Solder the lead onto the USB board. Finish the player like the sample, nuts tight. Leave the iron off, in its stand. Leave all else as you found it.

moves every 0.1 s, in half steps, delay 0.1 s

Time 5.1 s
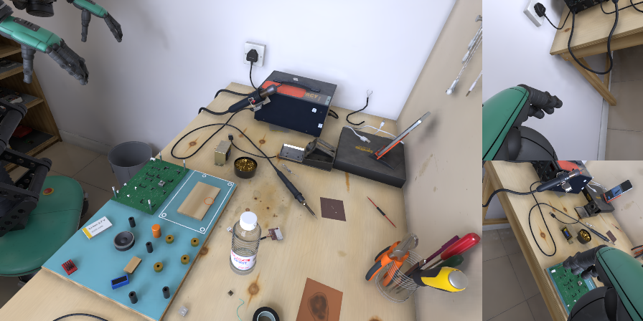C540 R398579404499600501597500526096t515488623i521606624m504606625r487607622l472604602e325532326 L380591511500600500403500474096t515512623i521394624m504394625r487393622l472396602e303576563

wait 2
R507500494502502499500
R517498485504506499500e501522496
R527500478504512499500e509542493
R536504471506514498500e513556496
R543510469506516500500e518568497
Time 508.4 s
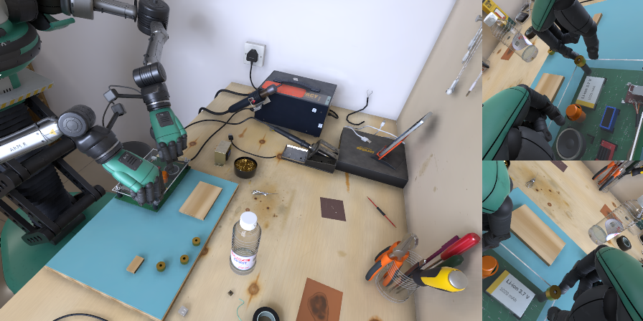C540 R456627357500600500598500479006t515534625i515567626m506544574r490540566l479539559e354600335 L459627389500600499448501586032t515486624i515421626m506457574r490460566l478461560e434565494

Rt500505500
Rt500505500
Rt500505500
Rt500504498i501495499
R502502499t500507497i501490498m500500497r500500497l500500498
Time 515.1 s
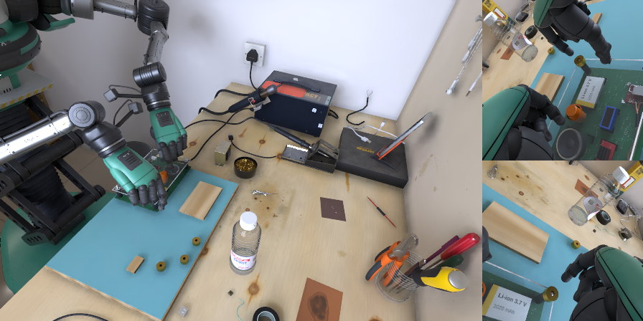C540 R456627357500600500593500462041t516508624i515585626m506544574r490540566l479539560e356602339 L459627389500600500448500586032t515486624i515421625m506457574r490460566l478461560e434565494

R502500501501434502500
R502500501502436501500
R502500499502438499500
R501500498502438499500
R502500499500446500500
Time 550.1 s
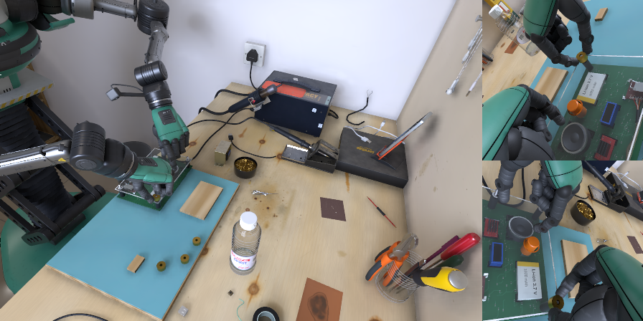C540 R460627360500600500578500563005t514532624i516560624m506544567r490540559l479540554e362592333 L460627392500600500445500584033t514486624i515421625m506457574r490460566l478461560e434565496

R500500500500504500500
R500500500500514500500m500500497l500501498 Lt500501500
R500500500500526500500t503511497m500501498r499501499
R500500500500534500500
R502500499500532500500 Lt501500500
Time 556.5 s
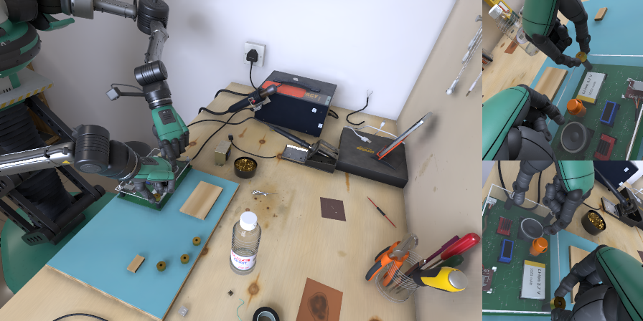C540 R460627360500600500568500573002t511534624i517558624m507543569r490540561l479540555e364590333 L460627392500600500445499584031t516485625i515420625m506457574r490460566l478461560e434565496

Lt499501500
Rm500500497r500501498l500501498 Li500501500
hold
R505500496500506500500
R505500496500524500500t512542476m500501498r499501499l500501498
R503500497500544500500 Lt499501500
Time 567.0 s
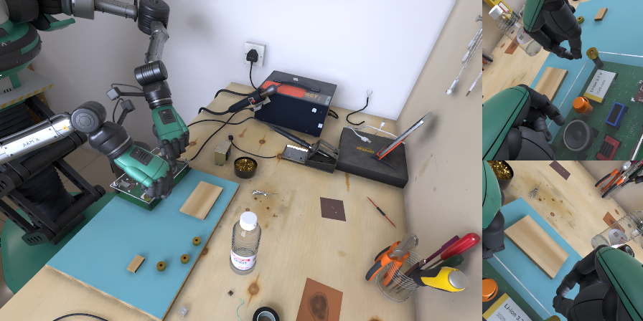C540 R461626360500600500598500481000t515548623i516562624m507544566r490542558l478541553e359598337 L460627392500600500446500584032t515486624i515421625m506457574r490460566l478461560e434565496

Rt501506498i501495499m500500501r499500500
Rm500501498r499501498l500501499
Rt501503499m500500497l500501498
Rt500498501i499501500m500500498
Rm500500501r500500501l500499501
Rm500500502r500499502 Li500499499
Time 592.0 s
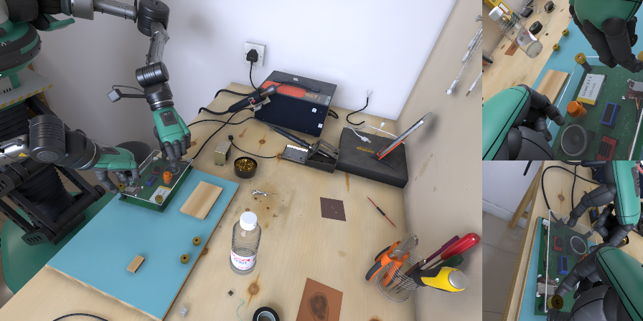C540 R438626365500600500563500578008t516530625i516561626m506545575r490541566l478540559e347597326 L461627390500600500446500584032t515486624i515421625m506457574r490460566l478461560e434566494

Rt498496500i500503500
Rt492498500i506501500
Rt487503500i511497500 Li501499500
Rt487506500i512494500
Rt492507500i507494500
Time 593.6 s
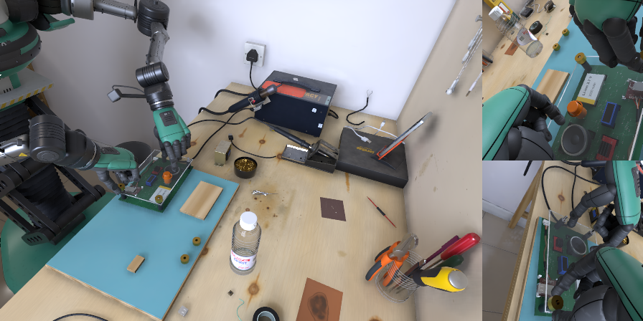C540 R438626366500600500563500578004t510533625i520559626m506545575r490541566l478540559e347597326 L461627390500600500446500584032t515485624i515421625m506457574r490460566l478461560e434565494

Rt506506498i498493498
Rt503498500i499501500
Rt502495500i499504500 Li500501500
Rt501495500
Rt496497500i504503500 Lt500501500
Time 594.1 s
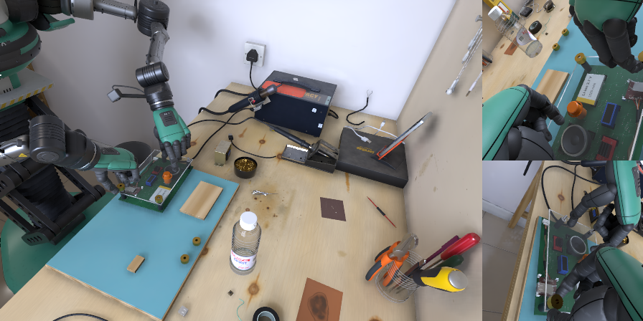C540 R438626365500600500563500578010t516529624i515562625m506545575r490541566l478540559e347597326 L461627390499600500446499584032t515485625i514420625m506457574r490460566l478461560e434565494

Rt489501500i509499500
Rt486505500i512496500
Rt490507500i510493500 Lt500501499
Rt497507500i504493499 Li501500500
Rt503507500i498492499
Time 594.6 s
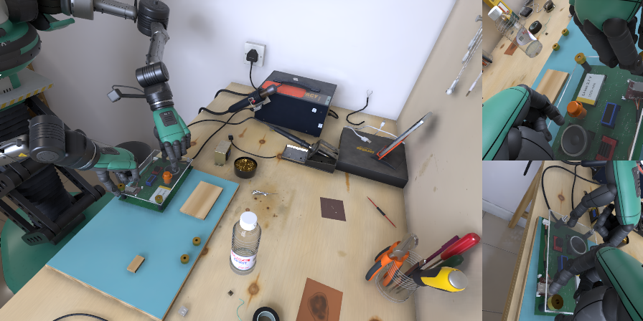C540 R438626365500600500563500578004t502532624i529558626m506545575r490541566l478540559e347597326 L461627390500600500446500584032t515486624i515421625m506457574r490460566l478461560e434566494

Rt506508499i495492498 Lt500501500
Rt506504500i495494499
Rt505503500i496495498 L499514502
Rt506502500i496496498 Lt499501501
Rt507502499i496496497
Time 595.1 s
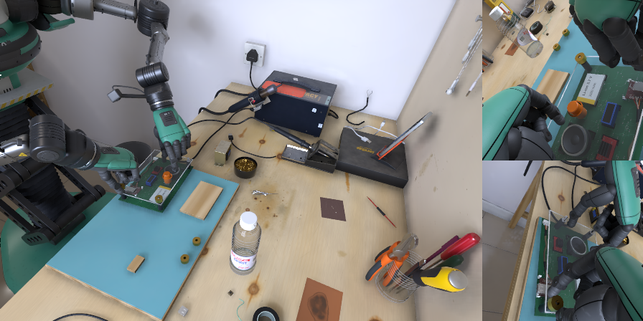C540 R438626366500600500563500578000t505537624i526556626m506545575r490541566l478540559e347597326 L461628390500600500446500584032t515486624i515420625m506457574r490460566l478461560e434566494

Rt508502499i495496498
Rt508503499i495495498
Rt508504499i495494498
Rt507505498i496494498
Rt506506498
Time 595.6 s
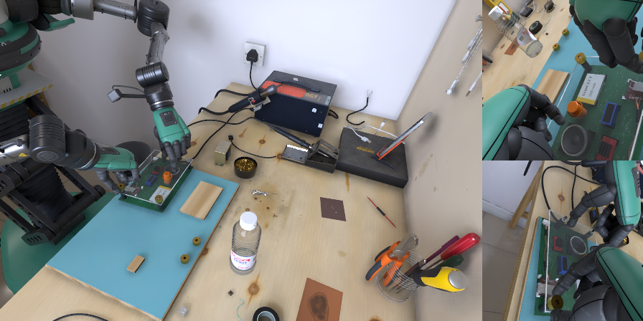C540 R438626365500600500563500578005t513533625i518559626m506545575r490541566l478540559e347597326 L461627390500600500446500584032t515486624i515421625m506457574r490460566l478461560e434565494

Rt503498500i498500500
Rt502495500i499503500
Rt502495500i499505500 Li499500501
Rt498496500i502503500
Rt491499500i507501500
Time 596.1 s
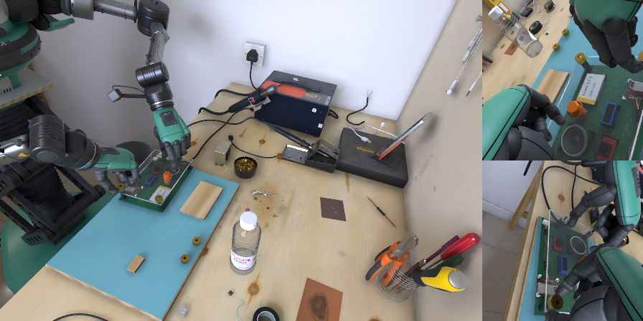C540 R438626365500600500563500578011t517528625i515563626m506545575r490541566l478540559e347596326 L461627390500600500446500584032t515486624i515421626m506457574r490460566l478461560e434566494

Rt487504500i512497500
Rt487507500i511494500
Rt494507499i506493499
Rt501507499i500493498 Li500499499
Rt506508499i496492498
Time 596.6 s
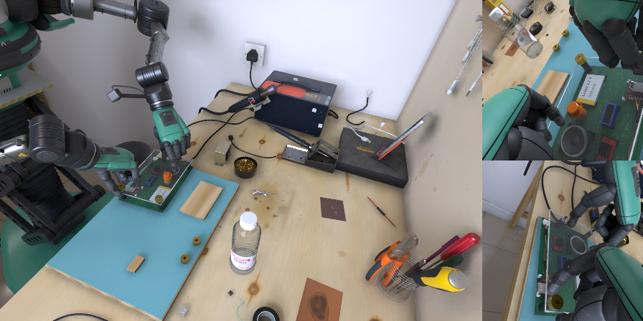C540 R438626365500600500563500578003t502534624i529557625m506545575r490541566l478540559e347597326 L461627390500600500446500584032t514486625i515421626m506457574r490460566l478461560e434566494

Rt506507500i495493499
Rt505503500i496495499
Rt505502500i496496498 Lt500501500
Rt506502499i496496498
Rt507502499i495496498
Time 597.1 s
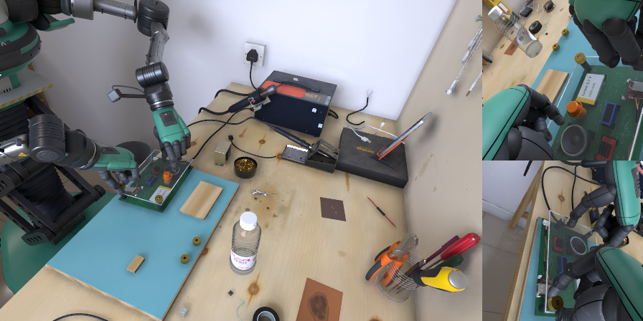C540 R438626366500600500563500578000t506536625i525556626m506545575r490541566l478540559e347597326 L461627390500600500446499584032t515486624i515420625m506457574r490460566l478461560e434565494

Rt508503499i495496498
Rt508503499i495495498
Rt508505499i496494498 Li500501501
Rt507506498 Li501501501
Rt506506498
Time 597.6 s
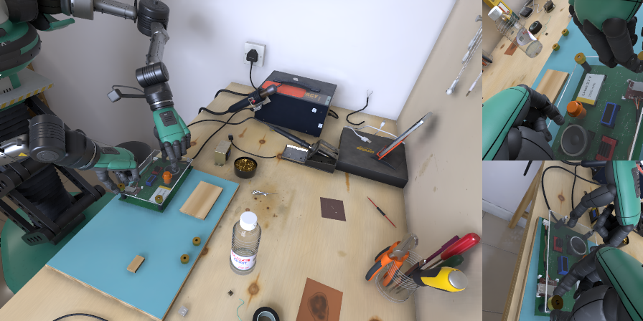C540 R438626365500600500563500578005t513532625i517559626m506545575r490541566l478540559e347596326 L461627390500600500446500584032t515486624i515421625m506457574r490460566l478461560e434566494

Rt503497500i499502500
Rt502495500i499505500
Rt500495500
Rt495498500i505502500
Rt488502500i510498500 Lt500500501
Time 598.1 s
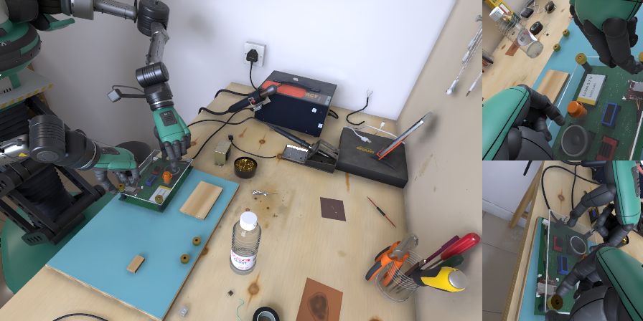C540 R438626365500600500563500578012t516527625i516564626m506545575r490541566l478540559e347597326 L461627390500600500446500584032t515486624i515421626m506457574r490460566l478461560e434566494

Rt486506500i512495500 Li500499500
Rt491507499i509493499
Rt498507500i502493499 Li500499499
Rt504508499i497492498
Rt506508499i495492498 L499514502
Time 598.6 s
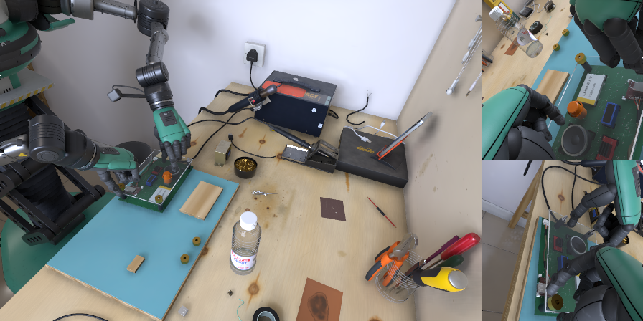C540 R438626365500600500563500578001t502535625i528556625m506545575r490541566l478540559e347597326 L461627390500600500446500584032t515486625i515421625m506457574r490460566l478461560e434565494

Rt506504500i496494499 Lt500500499
Rt506502500i496495499 Lt500501499i500501500
Rt506502500i496496498
Rt507502499i495496497
Rt508503499i495496498 Li500501501
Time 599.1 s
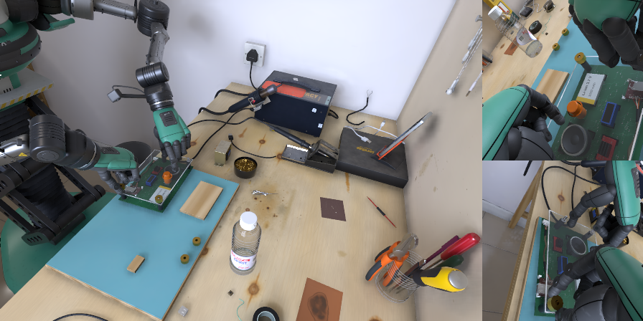C540 R438626366500600500563500578000t506536625i525556626m506545575r490541566l478540559e347597326 L461628390500600500446500584032t515486624i515420625m506457574r490460566l478461560e434566494

Rt509503499i495495498 L499514502
Rt509504499i496494498
Rt508505498i496494497 Lt500500501
Rt507505498i498493498
Rt504498500i499501500 Li500499500
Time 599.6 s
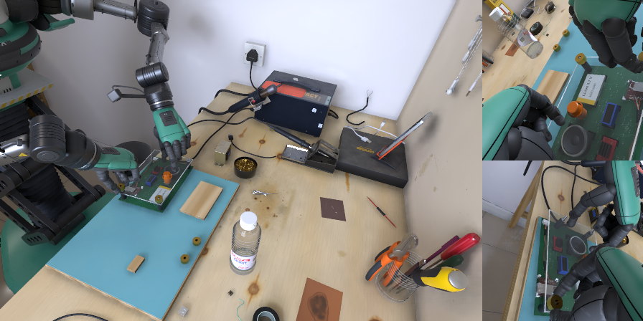C540 R438626365500600500563500578005t514532625i516560625m506545575r490541566l478540559e347597326 L461627390500600499446500584032t515486624i515421626m506457574r490460566l478461560e434566494

Rt503495500i500504500 Lt500499501
Rt501495500i499504500
Rt496496500i502503500
Rt490500500i508500500
Rt487504500i513496500
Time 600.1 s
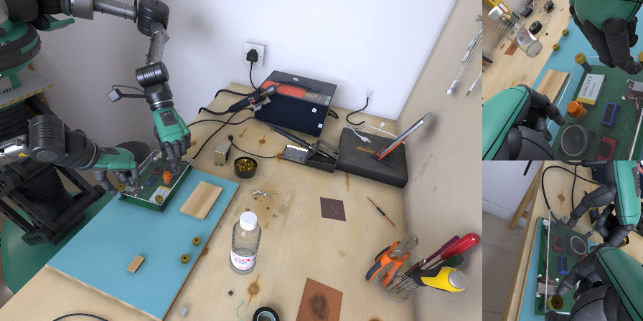C540 R438626365500600500563500578012t516527624i516564626m506545575r490541566l478540559e347596326 L461627390500600500446500584032t515485625i515421626m506457574r490460566l478461560e434565494

Rt488507500i511494500 L499514502t500500499
Rt495507500i505493499
Rt502508500i498492499
Rt506508499i495492498
Rt507505500
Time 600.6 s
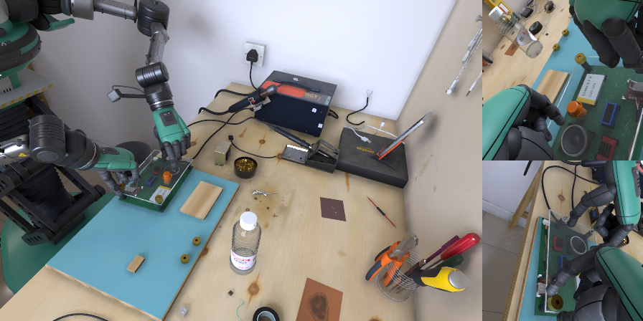C540 R438626365500600500563500578000t504536625i528555625m506545575r490541566l478540559e347597326 L461627390500600500446500584032t515486624i515421625m506457574r490460566l478461560e434566494

hold
Rt506502499i497496498 L501514502
Rt506502499i495496498 Lt500500501
Rt507502499
Rt508503499i495496498
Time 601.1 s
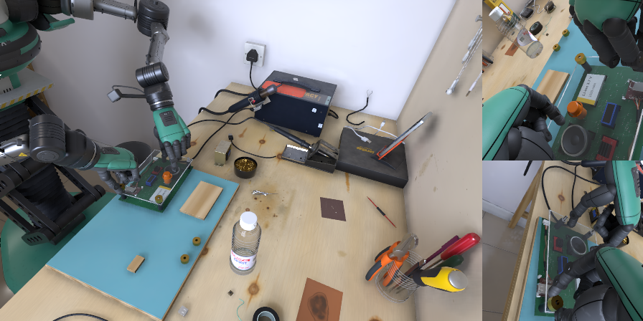C540 R438626366500600500563500578001t507535624i523557626m506545575r490541566l478540559e347597326 L461627390500600500446500584032t515486624i515421625m506457574r490460566l478461560e434566494

Rt508504499i495495498
Rt508505498i495495498
Rt507505498
Rt504499500i498500500
Rt503497500i499503500
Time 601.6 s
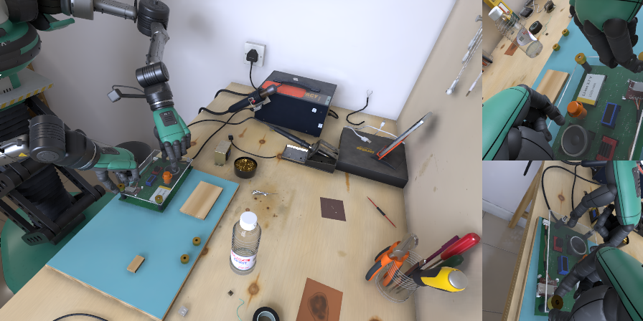C540 R438626365500600500563500578006t515532625i516559626m506545575r490541566l478540559e347597326 L461627390500600500446500584032t515486625i515421626m506457574r490460566l478461560e434566494

Rt502495500i499505500
Rt499496500i501504500
Rt492498500i506501500
Rt487503500i511497500
Rt487506500i512494500
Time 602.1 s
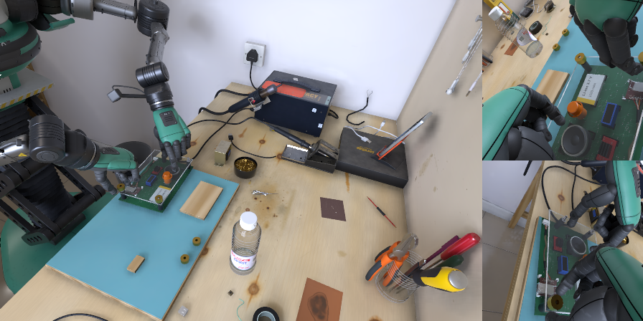C540 R438626365500600500563500577012t512527625i520564626m506545575r490541566l478540559e347596326 L461627390500600500446500584032t515486625i515421626m506457574r490460566l478461560e434566494

Rt492507499i507494499 Li500499499
Rt500507500i501493499 Lt499499499
Rt505508499i496492498
Rt506508499i495492498 Li500500501
Rt506504500i496495499
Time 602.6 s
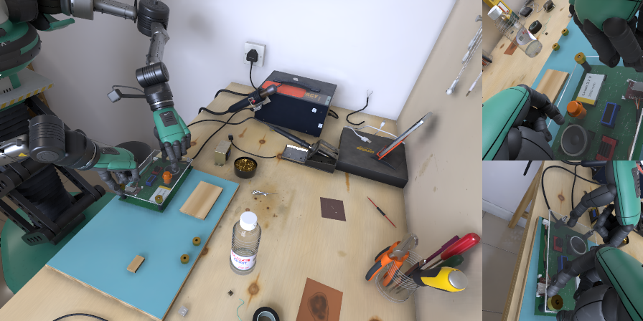C540 R438626365500600500563500578000t505537624i527555625m506545575r490541566l478540559e347597326 L461628390500600500446499584032t515486624i515420625m506457574r490460566l478461560e434566494

Lt500499501
Rt506502499i496496498
R502502499t507502499i495496498
Rt508502499i495496498 L499516502
Rt509503499i495496498
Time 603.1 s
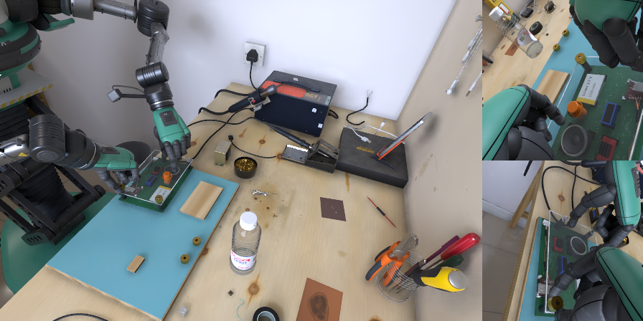C540 R438626366500600500563500578001t507535624i523557626m506545575r490541566l478540559e347597326 L461627390500600500446500584032t515486624i515421626m506457574r490460566l478461560e434566494

Rt509505499i496495498
Ri497494498
Rt507507498
Rt504498500i499502500 L499514504
Rt503495500i499505500
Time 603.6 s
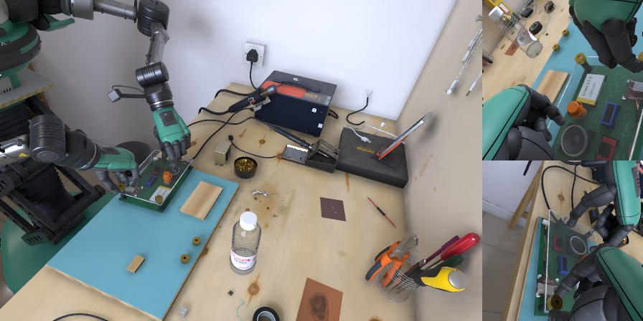C540 R438626365500600500563500578006t514532625i516559626m506545575r490541566l478540559e347597326 L461627390500600500446500584032t515486624i515421626m506457574r490460566l478461560e434566494

Rt501495500
Rt496497500i504503500
Rt489501500i509499500
Rt486505500i512495500 Li500500499
Rt490507499i509493499
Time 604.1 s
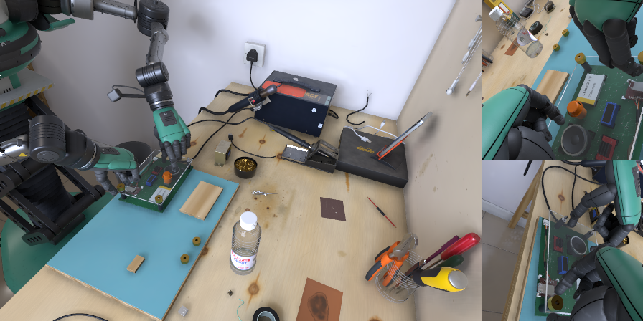C540 R438626366500600500563500578012t509527625i522563626m506545575r490541566l478540559e347597326 L461627390500600500446500584032t515485624i515420626m506457574r490460566l478461560e434566494

Rt497508499i504493499
Rt503508499i498493498 L501514502
Rt506508499i495492498 Lt500501500i500500501
Rt507504500i496494499
Ri497495499
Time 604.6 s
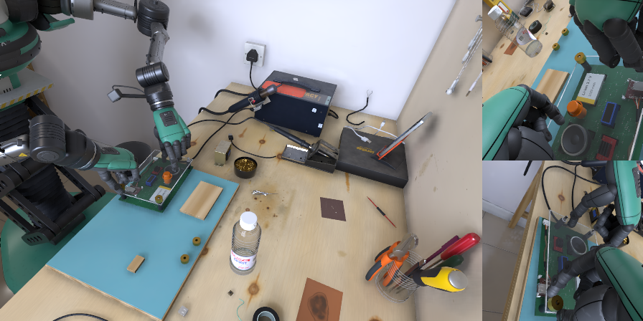C540 R438626366500600500563500578000t504537624i527555625m506545575r490541566l478540559e347597326 L461627390499600500446499584032t515485624i515420625m506457574r490460566l478461560e434566494

Rt506502500i496496498
Rt507502499i495496498
Rt508502499i495496498
Rt509503499i495496498 Lt499500500
Rt509504499i495495498
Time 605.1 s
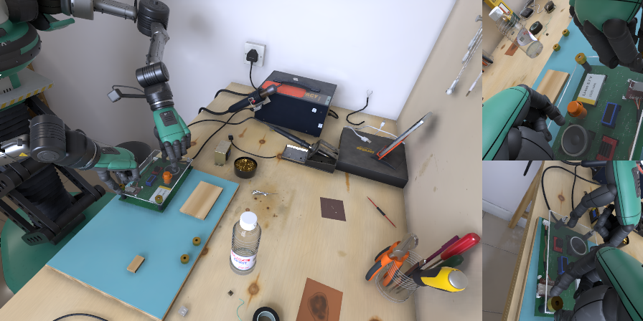C540 R438626366500600500563500578002t507534624i522558626m506545575r490541566l478540559e347597326 L461627390500600500446500584032t515486624i515421626m506457574r490460566l478461560e434566494

Rt508505499i496494498
Rt507506498
Rt503499500i498501500
Rt502496500i499504500
Rt502495500i499505500
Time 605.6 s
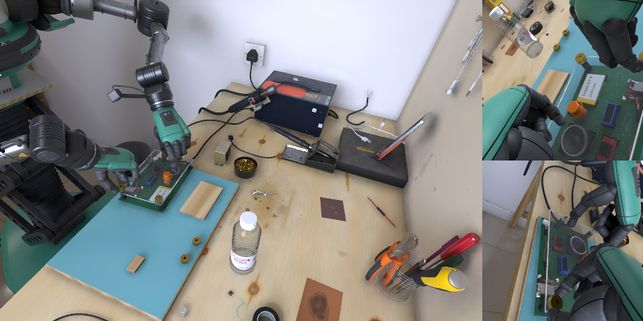C540 R438626365500600500563500578007t515531625i516560626m506545575r490541566l478540559e347597326 L461627390500600500446500584032t515486624i515421626m506457574r490460566l478461560e434566494

Rt498496500i502504500 Li500498499
Rt491499500i507501500 L499514502
Rt487504500i512496500
Rt487507500i511494500 Li500500501
Rt494507499i506493499 Li500501501
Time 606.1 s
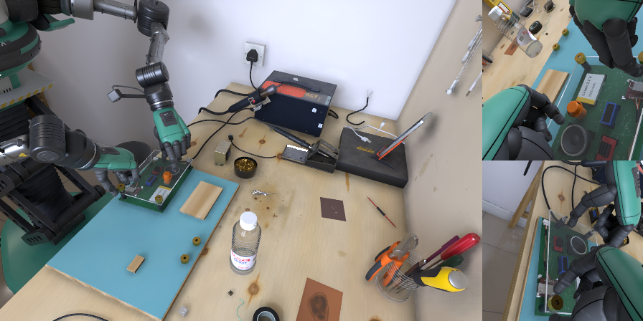C540 R438626365500600500563500578010t506529625i525562626m506545575r490541566l478540559e347597326 L461628390500600500446499584032t515486624i515419625m506457574r490460566l478461560e434566494

Rt501508499i500493498
Rt506508499i496492498 Li500501500
Rt506507500i495493499 Lt500500501
Rt505503500i496496499
Rt506502500
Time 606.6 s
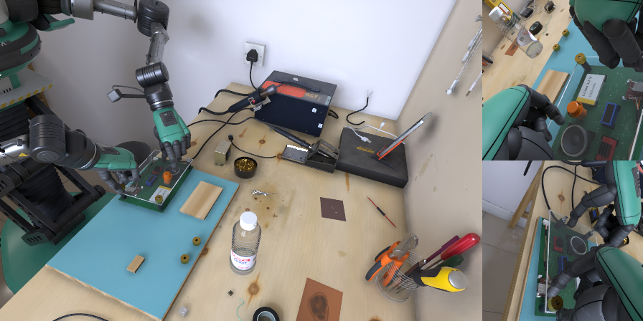C540 R438626366500600500563500578000t505537624i526555625m506545575r490541566l478540559e347597326 L461627390500600500446500584032t515486624i515420625m506457574r490460566l478461560e434566494

Rt507502499i497497498
Rt508502499i496497498
Rt508503499i495496498
Rt508503499i494496498
Rt508505498i495495498
